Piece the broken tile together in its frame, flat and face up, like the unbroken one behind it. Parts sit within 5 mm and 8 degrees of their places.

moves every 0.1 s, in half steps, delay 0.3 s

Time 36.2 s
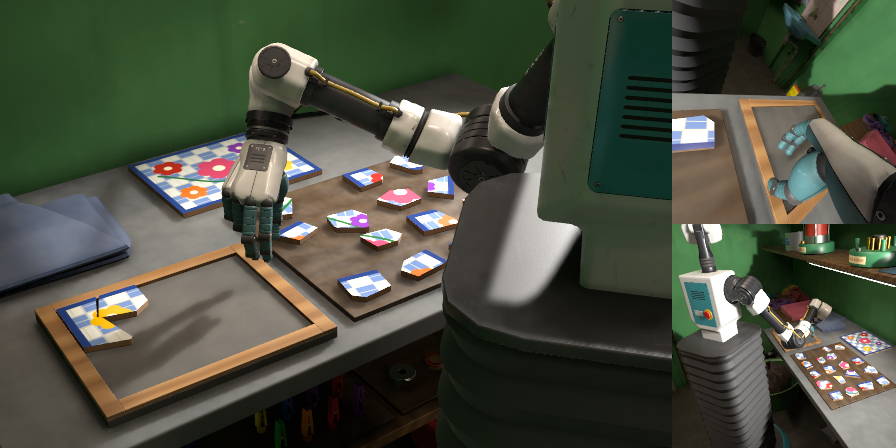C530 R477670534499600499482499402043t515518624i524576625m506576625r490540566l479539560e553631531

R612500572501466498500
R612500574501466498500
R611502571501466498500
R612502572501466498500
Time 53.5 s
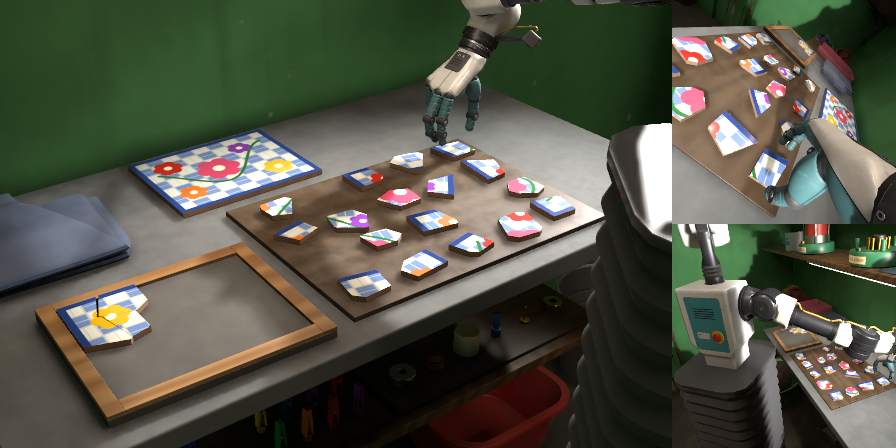C530 R547674634500600500424500435063t515508624i524585626m506586625r490540566l479539559e613595598

R498494495
hold
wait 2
R503516499
R504536500500502500500
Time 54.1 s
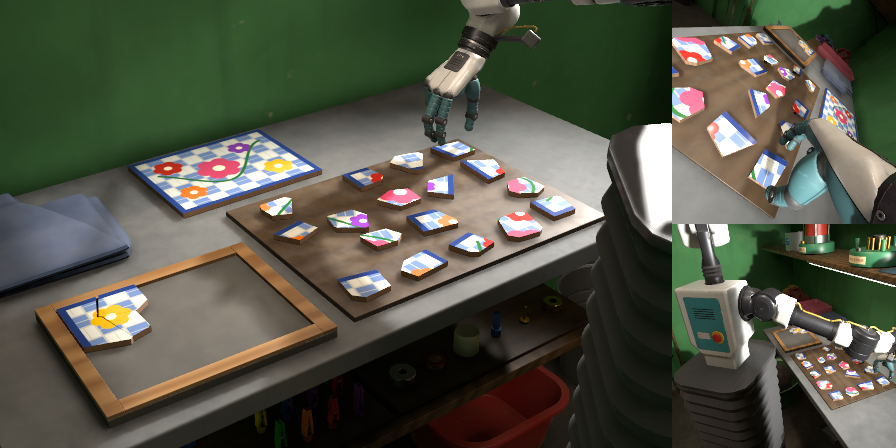C530 R547674634500600500424500435063t515508624i524585626m506586625r490540566l479539559e613595598

R503538497
R502524496
R500510496
hold
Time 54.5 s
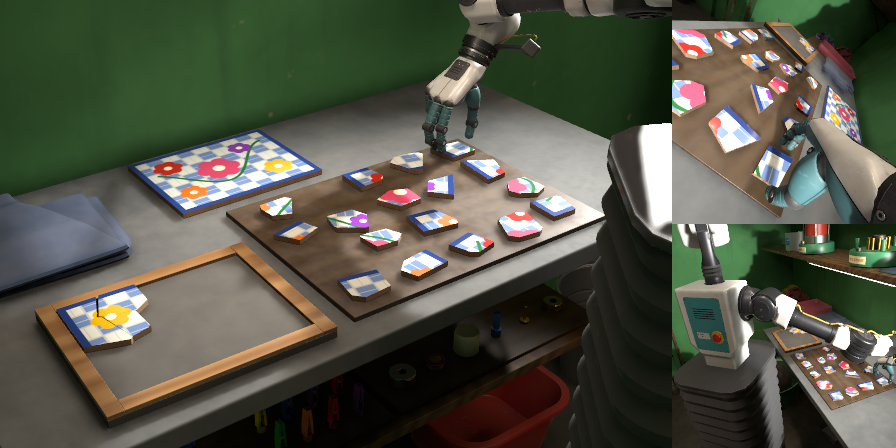C530 R547681634500600500423500436063t515508624i524585626m506586625r490540566l479539559e610600595

hold
hold
Rt500514500i500489500m500488500
hold
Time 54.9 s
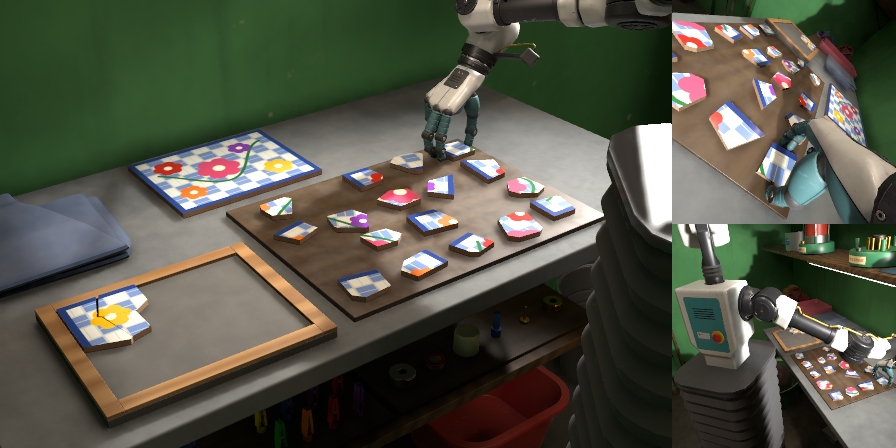C530 R547682634500600500423500436063t515508624i524585626m506586625r490540566l479539559e608602594

Rt500512500i500489500m500488500
Rt500503499i499501499m500499499
Rt501508499i499500499m500498498r500500497l500500498
Rt501510499l501500497
R501494494t501510499i500496500m500495499r500500497
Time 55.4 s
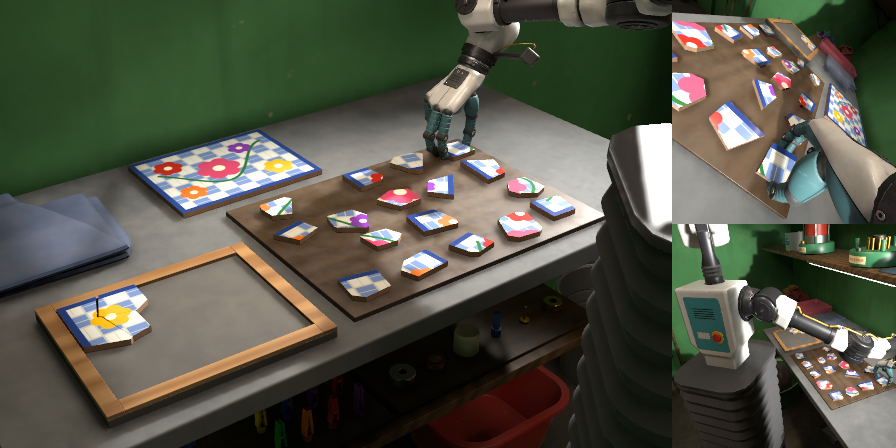C530 R547682634500600500423500436051t515513625i524578626m506579626r490540566l479539559e608602594

R501488494t500509499r500500497l501501498
R502480495t500508499m500494499r500500497l500500498
R502472496
R502464496r500500497l500500498
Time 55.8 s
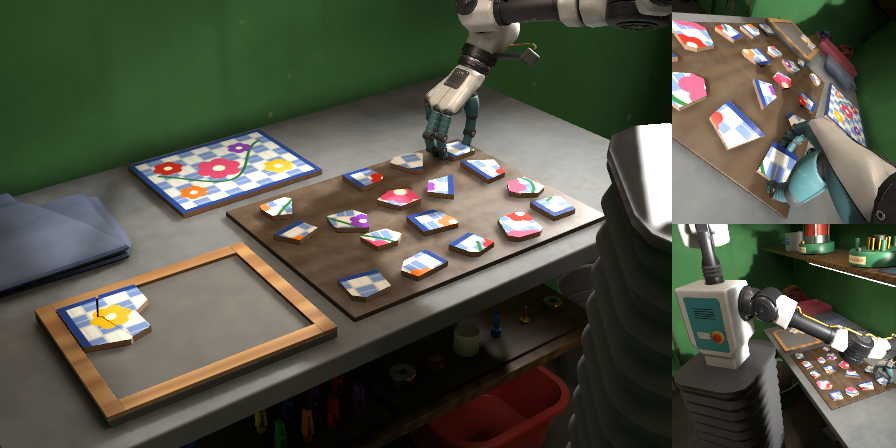C530 R547682634500600500423500436050t515515624i524580625m506581625r490540562l479540556e609601595

R502462496
R502470496t500509499r500501497l500501498
R500482496
hold
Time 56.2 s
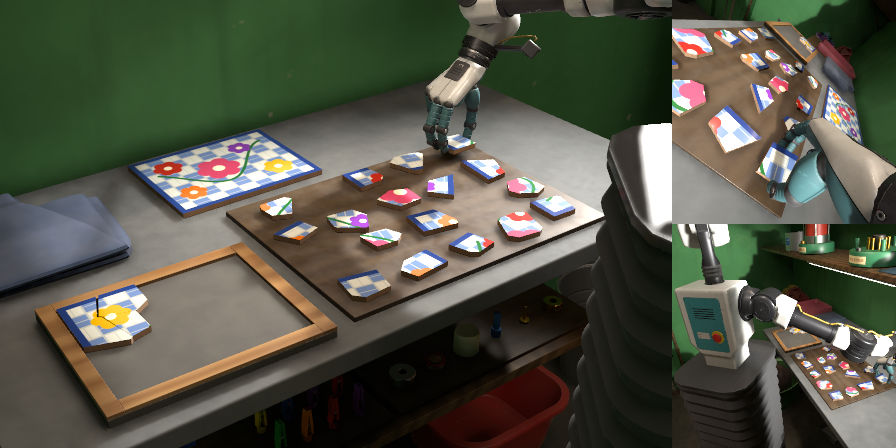C530 R547677634500600500423500436051t515514624i524579626m506580625r490540560l479540554e612596597

Rr500501499l500501498
hold
hold
Rr499501499
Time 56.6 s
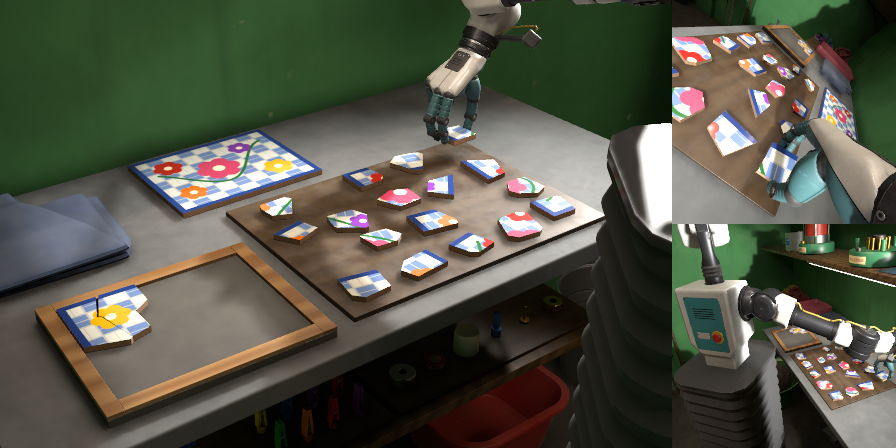C530 R547674634500600500423500436050t515514624i524579626m506580625r490542557l478542551e613594598

hold
R503496497
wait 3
B501503499
B504510496
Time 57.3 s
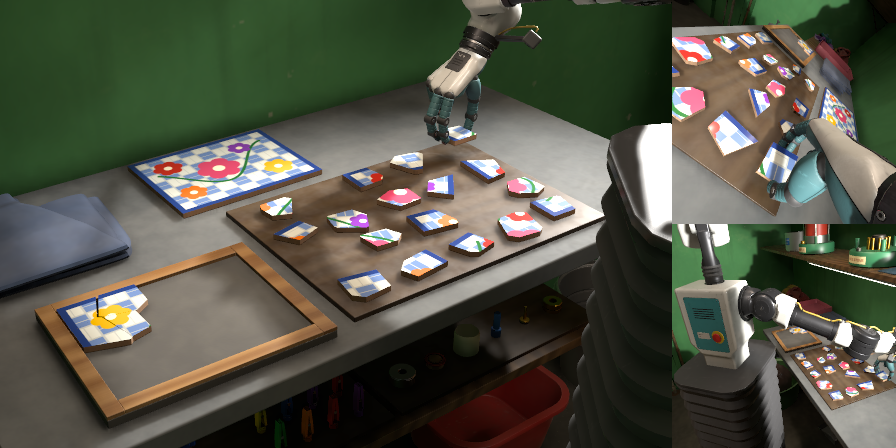C530 R547674634500600500423500436050t515514624i524579626m506580625r490542556l478542551e613594598

B509520492
B514532488
B518541485
B522548483
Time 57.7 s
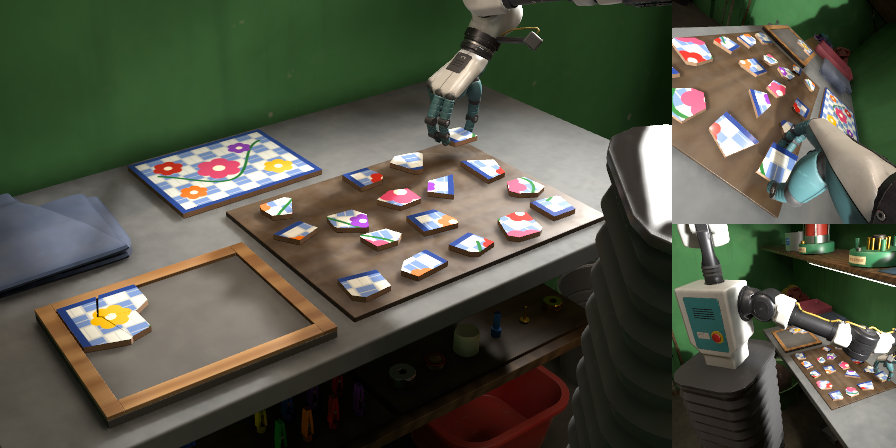C530 R548675632500600499422499437050t515514624i524579626m506580625r490542556l478542551e613594594

R501492494 B525554481
R502494496 B526557479
B526558478
B526557478
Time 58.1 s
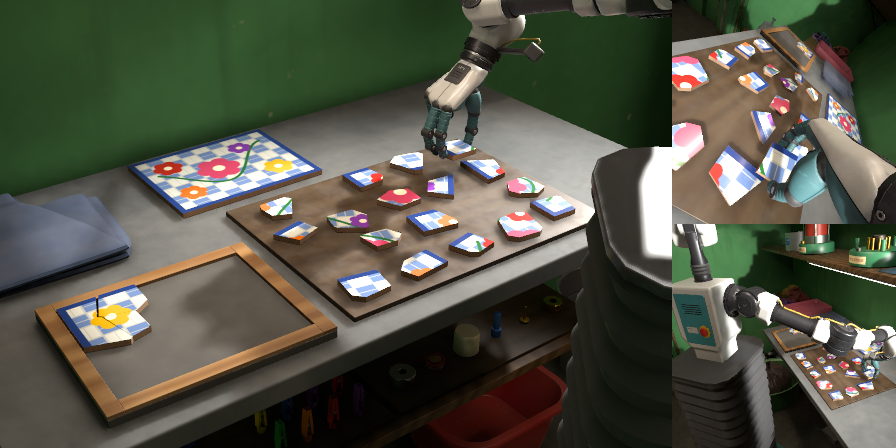C530 R544674611500600500419500441050t515514624i524579626m506580625r490542556l478542551e608593574

R500498500 B525555479
B522549482
B519543484
B515535487
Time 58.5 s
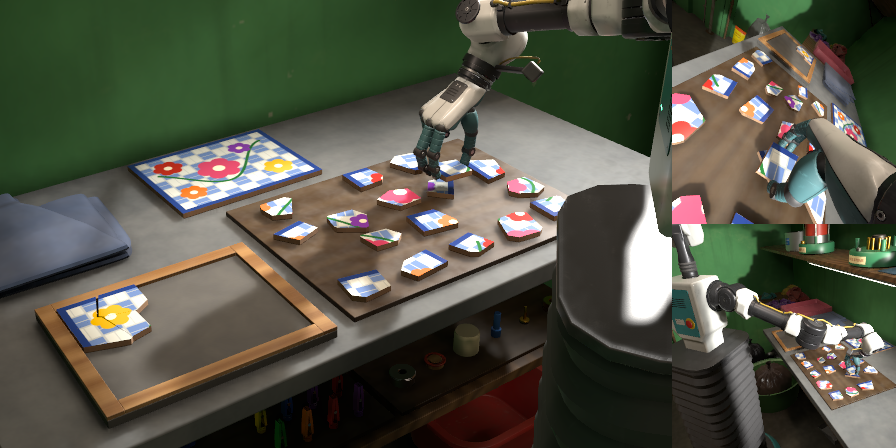C530 R540674594500600500416500446050t515514624i524579626m506580625r490542556l478542551e600594550

B511526491
B506514495
hold
hold
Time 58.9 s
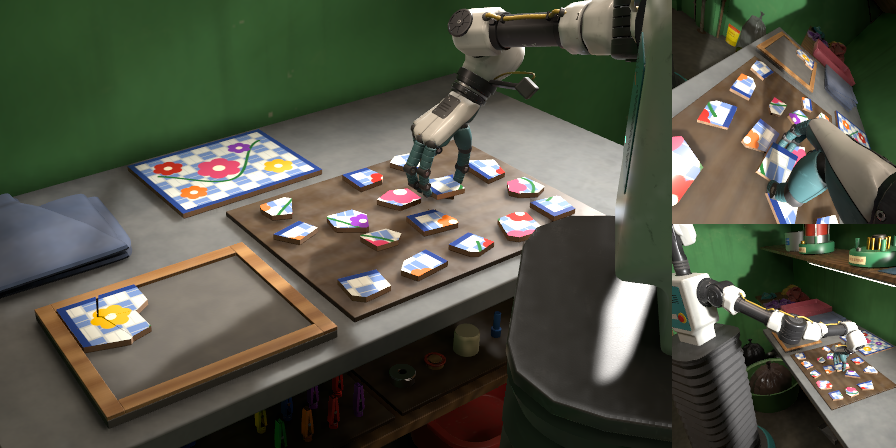C530 R536674581500600500413500450050t515514624i524579626m506580625r490542556l478542551e594595535

R504498500
hold
hold
hold
